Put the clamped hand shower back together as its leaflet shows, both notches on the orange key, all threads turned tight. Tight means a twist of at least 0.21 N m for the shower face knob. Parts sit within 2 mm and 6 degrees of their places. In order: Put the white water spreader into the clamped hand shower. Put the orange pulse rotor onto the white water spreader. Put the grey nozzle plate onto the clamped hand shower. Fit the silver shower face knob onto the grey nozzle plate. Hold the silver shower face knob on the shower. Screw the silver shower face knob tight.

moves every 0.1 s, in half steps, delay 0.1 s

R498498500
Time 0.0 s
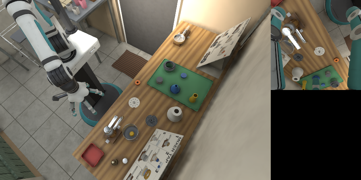C564 R421674322500600500553500585158t500410647i585472647m553573647r447573647l415472647e375565400

B503503500
B510512500
B519523500
B527534500
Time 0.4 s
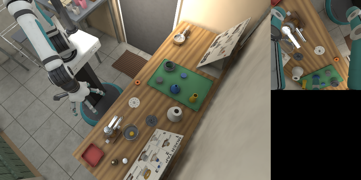C564 R424674323500600500553500584158t500410647i585472647m553573647r447573647l415472647e378565401

B533542500
B537546500
B537546500
B535543500
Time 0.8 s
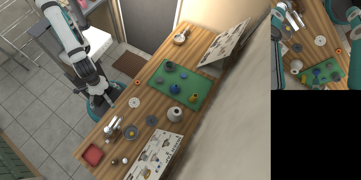C564 R447674331500600500553500585158t500410647i585472647m553573647r447573647l415472647e398565408

B530537500
B523528500
B514517500
hold
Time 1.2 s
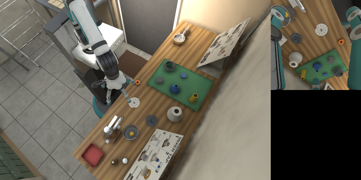C564 R466674337499600500553500585158t500410647i585472647m553573647r447573647l415472647e418565415

hold
hold
hold
hold
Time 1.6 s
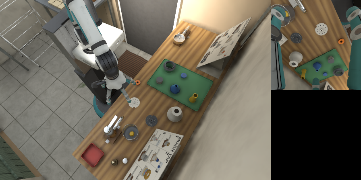C564 R465674337500600500554500584158t500410647i585472647m553573647r447573647l415472647e419565415

hold
hold
hold
R498506500t500501500i499500500l501500500
R501514504t500504500i496501500m498497500r502497500l504501500
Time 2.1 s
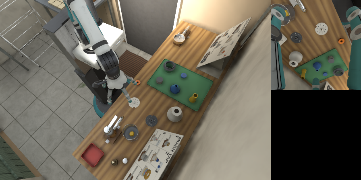C564 R465674337500600500553500585158t500410647i585472647m553573647r447573647l415472647e419565415

R504528507t500507500i493502500m496494500r504494500l507502500
R507542511500502500500t500509500i491503500m494492500r506492500l509503500
R508558515500504500500t500510500i490503500m494491500r506491500l510503500
R511570518500504498500t500509500i490503500m494491500r506491500l510503500
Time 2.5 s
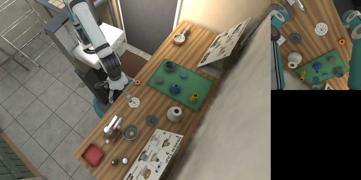C564 R467680339500600500554500584149t500417647i578474647m549567647r451567647l422474647e421565413

R513580519500504498500t500507500i490504500m494491500r506491500l510503500
R513584521500506500500t500505500i490504500m493491500r507491500l510504500
R512584522500506500500t500505500i490504500m493491500r507491500l510504500
R512584522500506498500t500506500i490503500m493491500r507491500l510504500
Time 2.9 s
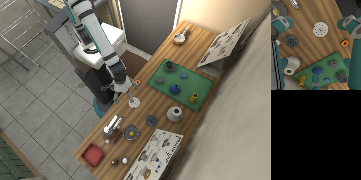C564 R470697343500600500557500582125t500428647i566479647m541556647r459556647l434478647e427567406

R511584520500506498500t500508500i489503500m494491500r506491500l511503500
R511586520500506500500t500508500i489503500m493491500r507491500l511503500
R513586519500506500500t500509500i489503500m493491500r507491500l511503500
R513584519500506498500t500509500i489504500m493491500r507491500l511504500
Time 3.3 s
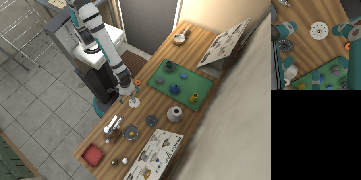C564 R473716347500600500561500580101t500436647i553483647m533545647r467545647l447482647e436571395

R511582518t500509500i489504500m493490500r507491500l511504500
R508578517498504499500t500509500i489504500m494491500r507491500l511504500
R507570513498504500500t500510500i494502500m497495500r503495500l506502500
R505560511500504500500t500510500i495501500m497497500r502496500l505501500
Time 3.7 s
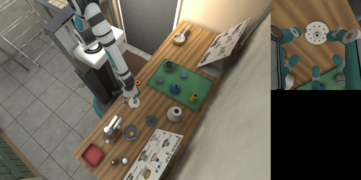C564 R475734351500600500563500577076t500447647i541487647m525534647r475535647l459487647e447579385

R502548508t500511500
R501536506t500506500
R500524502t500502499i498501499m499498499r502498499l502501499
R498514500t500502500i500500499m500499500r501500500l500500499
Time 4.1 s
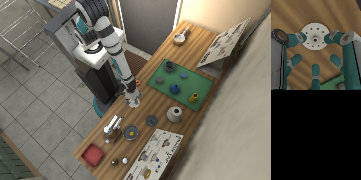C564 R477745353500600500565500576062t500460647i536488647m522531647r477531647l464488647e454587378

R498506500t500502500
Ri501500500l499500500
hold
hold
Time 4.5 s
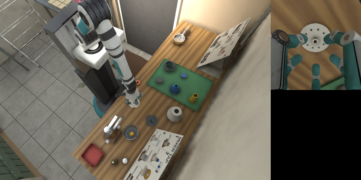C564 R477747353500600500565500576060t500462647i536488646m522531647r478531647l464488646e455588377

hold
R496498501
hold
R496496501
hold
R498498500
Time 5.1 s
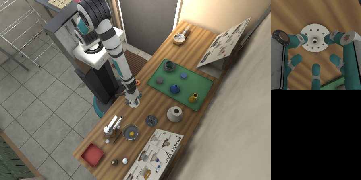C564 R476747353500600500565500576060t500462647i536488646m522531647r478531647l464488646e455588377

hold
R498500500t500502500i499500501m498498500r501498500l501500501
R498504500t500506500i496501501m496495500r503495500l504501501
R500512500t500509500i492503500m495493500r505492500l508503500
R501524498t500511500i490503500m494491500r506491500l510503500
R501534498t500506500i494502500m497495500r504495500l506502500
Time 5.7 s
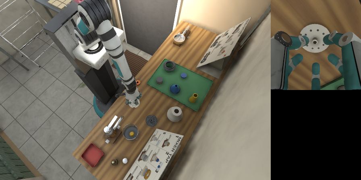C564 R477748353500600500565500576050t500467647i533489647m519527647r480527647l467489647e456589377

R500540500t500505500i494502500m497495500r504495500l506502500
R498540500t500502499i497501499m498497499r502497499l503501499
R496534501t500507497i491503496m494492496r506492496l509503496
R498526500t500501499i499501499m499499499r501499499l501501499
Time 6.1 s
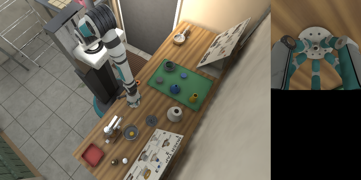C564 R477757352500600500565500576035t500475647i525492647m515520647r485520647l475492647e460596372

R498516500t500503499i495502498m497496498r503496498l505502498
R498508500t500504498i493502497m496494497r504494497l507502497
Rt500506498i491503496m494492496r506492496l509503496
R498500500t500497502i504499502m503504502r497504502l496499502
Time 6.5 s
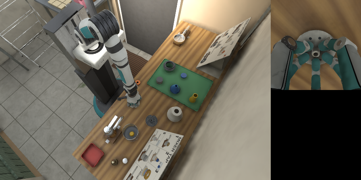C564 R477761352500600500565500576023t500479645i519494644m511515644r489515644l481494644e462599370

Ri507498504l493498504
hold
Rt500500501i502499502m501501502r499501502l498499502
Rt500505500i496501500m497496501r503496501l504501500
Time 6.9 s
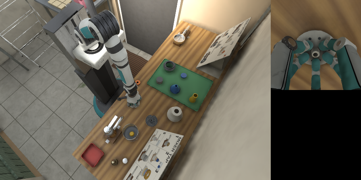C564 R477761352500600500565500576029t500477646i522493646m513518646r487518646l478493646e462599370

Rt500508500i492502500m495493500r505493500l508502500
Rt500505500i490503500m497496500r503496500l510503500
Rt500505500i495502500m496495500r503495500l505502500
Rt500505500i495502500r503496500l505502500
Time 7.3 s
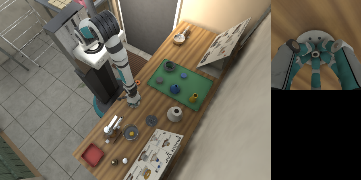C564 R477761352500600500565500576018t500483647i516495647m510513647r490514647l484495647e462599370

Rt500504498i496501497m497496497r503496497l504501497
Rt500506496i490503494m495493494r506493494l510503494
Rt500508494i488503492m493490492r507491492l512503492
hold
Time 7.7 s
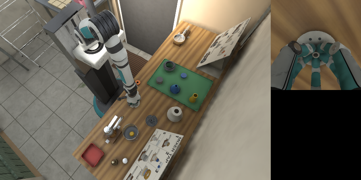C564 R477761352500600500565500576012t500486646i514496646m508511646r492511646l487496646e462599370

Rr506491494
Ri488503493
hold
R498496500l511504493
R498488500
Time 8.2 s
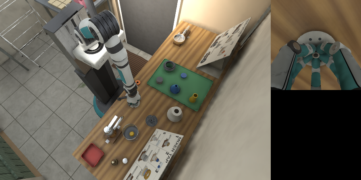C564 R477761352500600500565500576011t500486645i513496646m508510645r492511645l487496646e462599370

R501478504
R511470520500502500500
R524464539500506500500
R541460566500508500500
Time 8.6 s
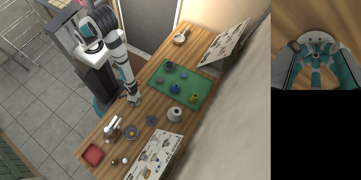C564 R479756355500600500566500575011t500486645i513496646m508511645r492511645l488496645e461596373

R556460587500508500500
R564462600500510500500
R565466604502510500500
R565468606501512498500
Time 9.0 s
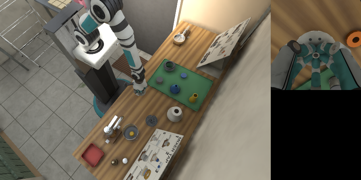C564 R491748374500600499571501571011t500486645i513496646m508511645r492511645l488496645e466589388

R567470605501512498500
R567470605502514500500
R567470603502514500500
R567472603502514500500
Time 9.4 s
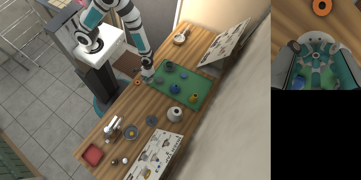C564 R506742396500600499577501564011t500486645i513496646m508511645r492511645l488496645e469585405

R567472605502514500500
R569472605502514500500
R569472605502516500500
R569474605502516500500i487502493r505491495l510503494
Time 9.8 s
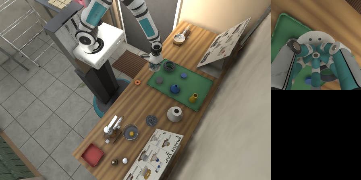C564 R521736419500600499583501555011t500486645i513496646m508511645r492511645l488496645e471584419

R568478603501514498500
R570486602501514498500
R572492602502514500500
R573494604502514500500
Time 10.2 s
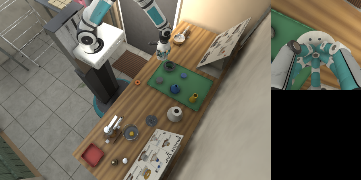C564 R537733441500600499589501546011t500486645i513496646m508510645r492510646l487496645e475588431

R573494604502514500500
R572492602502514500500
R572492602501512498500
R572494602501512498500
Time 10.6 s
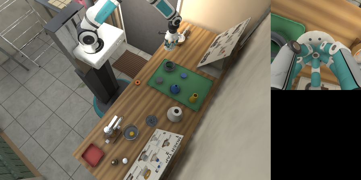C564 R554732463499600499593501536011t500486645i513496646m508510645r492510646l487496645e482597441

R570496602501512498500
R568498599502510500500
R564502593502508500500
R554504579501508498500
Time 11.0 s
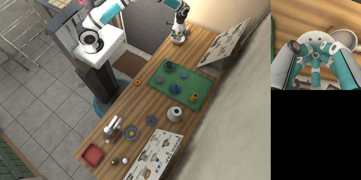C564 R569731485499600499596501528011t500486645i513496646m508510645r492510646l487496645e488612451

R542506562501506498500
R527508541
R513510521
R504504507
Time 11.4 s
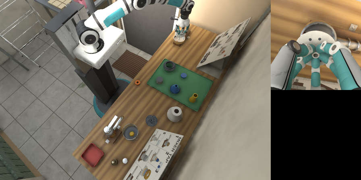C564 R578734497500600500597501525011t500486645i513496646m508510645r492510646l487496645e493628458

hold
hold
R498498499m494492495
hold
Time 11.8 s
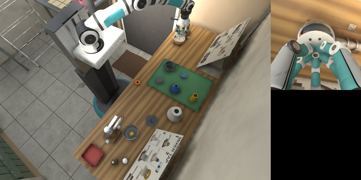C564 R579734498500600500597500525011t500486645i513496646m508510645r492510646l487496645e493630458

hold
R498506500
R496514501
R496522501
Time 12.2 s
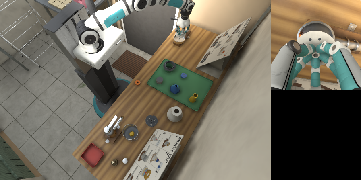C564 R579736498500600500597500525011t500486645i513496646m508510646r492510646l487496645e493631458

R498526500t500508496i487501492r506492494
R498526499
R496524499
R498520499
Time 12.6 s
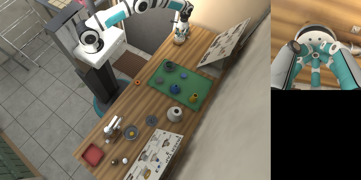C564 R579742498500600500597500525011t500486646i513496645m508510646r492510645l487496646e494635459

R498522499
R498522499
R498522499
R498522499
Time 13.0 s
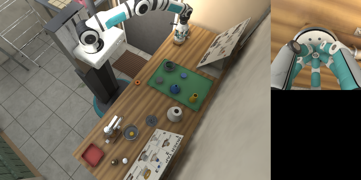C564 R579747498500600500597500525011t500486646i513495645m508510645r492510645l487496645e495639459

R498522499
R498516499
R498510499t500509495i487503493m495493495r505493496
hold
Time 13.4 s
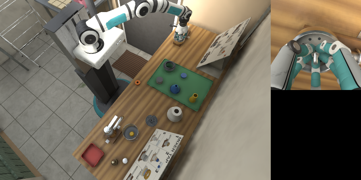C564 R579751498500600500597500525011t500486646i513495645m508510645r492510645l487496645e495643459

hold
Rt500506496i490502494m496494496r504494496l508502495
R498498500500498498500t500502499i497501498m498498499r501498499l503501499
Rt500499500i501500500m500501500r500501500l499500500
hold
Rt500499500i501500500m501501500r499501500l499500500
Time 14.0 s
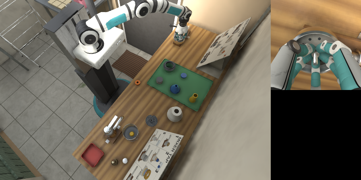C564 R579751498500600500597500526013t500484646i514495646m509511646r492511646l486495646e495643459

R496496499t500499500m501501500r499501500
R496494499t500497500i503499500m502502500r498503500l497499500
R498488499t500492500i507497500m504506500r496506500l493498500
R496474499t500489500i510497500m506509500r494509500l490497500
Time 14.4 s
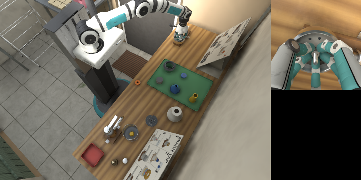C564 R579751498501600500597500526017t500482646i516495646m510512646r490513646l484495646e495642459

R496460499t500488501i512496501m507511501r492511501l488496501
R493450498t500489501i512496501m508512501r492511501l487496501
R489448490t500489501i512496501m508511501r492511501l487496501
R472454472t500493500
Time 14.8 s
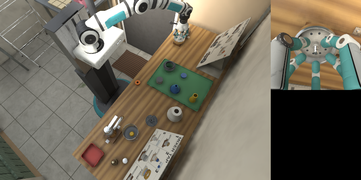C564 R578743498501600500597499526046t500468647i529490647m518525646r482525646l471490647e494636459

R453466450500502500500
R436478431500504502500m501502500
R428486423500504502500
R422492416500504500500
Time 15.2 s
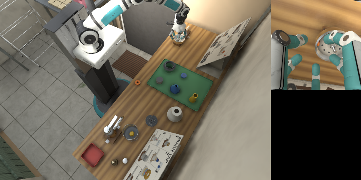C564 R568737486500600500597499524059t500463647i536488647m522530647r478531647l464488647e490618454

R416494409498504500500
R411496407499506502500
R411498407500506502500
R412502408500506500500
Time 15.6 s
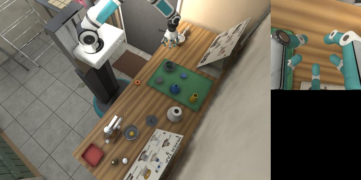C564 R550736467500600500598499521060t500462647i536488647m522531647r478531647l464488647e483601446

R412504408498506500500
R412506408499506502500
R414506408499506502500
R413506406498506500500
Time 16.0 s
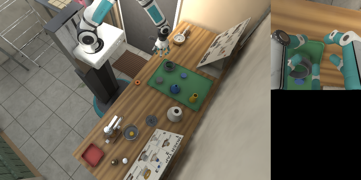C564 R532738448500600501599500516060t500462647i536488647m522531647r478531647l464488647e477591437

R413506406500506500500
R413508406500506500500
R414508408498504500500
R414508408498504500500
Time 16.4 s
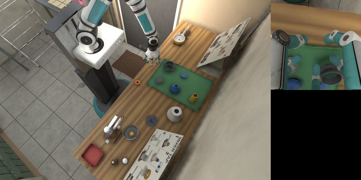C564 R513739427501600501599499512060t500462647i536488647m522531647r478531647l464488647e471584426

R414510408498506500500
R416512409
R419514413500504500500
R430516425
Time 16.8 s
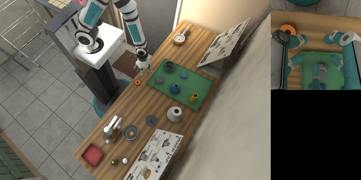C564 R495742408501600500600499509060t500462647i536488647m522531647r478531647l464488647e467582415

R444518438498502500500
R463516458498502500500
R478514477
R489510490
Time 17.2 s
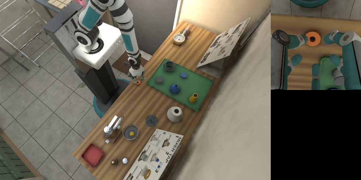C564 R485746397501600500600499507060t500462647i536488647m522531647r478531647l464488647e466583404

hold
R498500499
hold
hold
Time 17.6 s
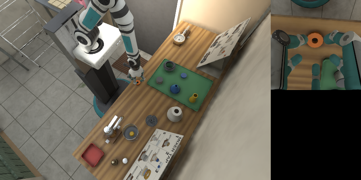C564 R484747396501600500600499507060t500462647i536488647m522531647r478531647l464488647e467584402

hold
R498508499t500503500i497501500m498498500r502498500l503501500
R497520497t500503499i495502498m497496498r503496498l506502498
R497536497t500501500i498501500m499499500r501499500l502501500
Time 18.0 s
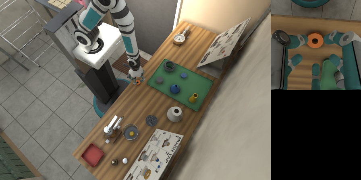C564 R484748396501600500600499507057t500464647i535489647m521530647r479530647l465489647e468585402

R497548497t500501500m500499500r500499500
R498550499500500500500
R498542499
R496528501
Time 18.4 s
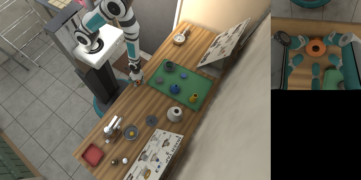C564 R484758395500600500600500507054t500465646i533489647m521528646r479528646l466489647e476593398

R496514499
R498506499
hold
R498498500
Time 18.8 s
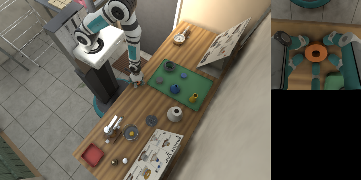C564 R484762395500600500600500507054t500466646i533489647m521528646r479528646l466489647e479597397

hold
Rt500501500i498501500m499499500r501499500l502501500
Rt500504500i495502500m497496500r503496500l505502500
Rt500504500i494502500l506502500
Rt500504500i494502500m497496500r503496500l506501500
Rt500504500i495501499m497496500r503496500l505501499
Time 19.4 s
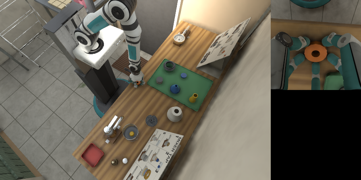C564 R484761395500600500600500507047t500469646i530491647m519526646r481526646l470491647e479597397

Rt500504500r503496500
Rt500502499i495502498m498497499r502497499l505502498
Rt500504498i490503496m495494497r504494497l510503496
Rt500507496i487504494m493491494r506491494l513504494
